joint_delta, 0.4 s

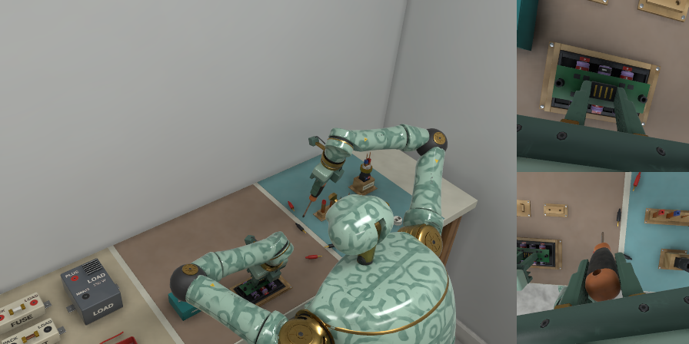R joints 151 54 -108 121 -104 106 -159, 453 -232 276, 29 1 -96, 14 -99 4, 33. L joints 107 18 -100 120 -142 98 67, 446 15 54, 34 -5 -94, -15 -99 0, 31. Torso joints 228. Base. Camera -365 853 1373, 56 -56 -61, -70 -72 2

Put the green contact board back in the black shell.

R500500500500500500500467 L494498495499493497504469 B500500500
